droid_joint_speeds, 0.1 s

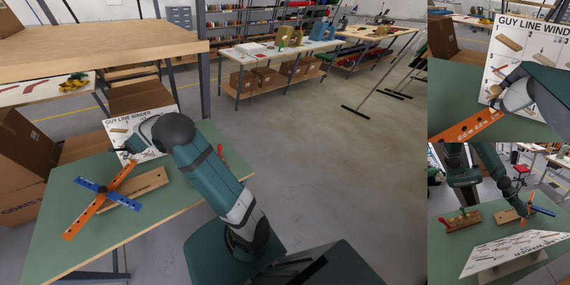R joints -29 38 95 -1 47, 644 365 145, 6 54 -84, 99 -12 0, 4, tips 15 34 124, 16 60 125, 7 45 63. Torso joints 651. Base. Head -25 47. Camera 12 139 753, 62 -30 -73, -43 -90 0

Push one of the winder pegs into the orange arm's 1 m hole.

[-0.01, 0.04, 0.01, -0.05, 0.00, 1.00, 0.000, 0.000, 0.000, 0.000, 0.000, 0.000, 0.000, 0.000, 0.000, 0.000, 0.000, 0.000, 0.00, 0.00, 0.00]
